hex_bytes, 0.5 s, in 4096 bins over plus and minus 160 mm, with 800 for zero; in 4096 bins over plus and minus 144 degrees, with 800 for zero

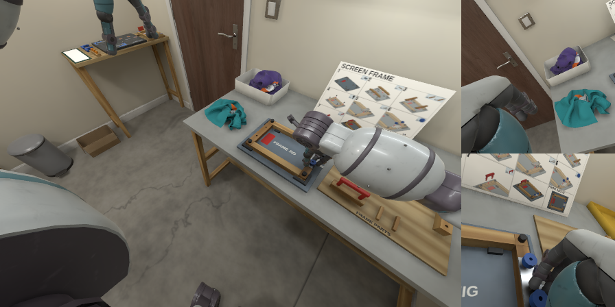R 333 536 382, 0 100 0, 96 0 27, 27, tips 21 34 154, 34 81 154, 9 82 155. L -270 155 527, 0 100 0, -46 0 -89, 119, tips 21 13 152, 30 -130 154, 6 -130 154. Base. Camera 600, 0 78 62, 100 0 0

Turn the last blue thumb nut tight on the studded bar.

7ED7FE7DE8037FF4C7C4B800800800800800800800800800800800800800800800000800800800800800800800800800800800800
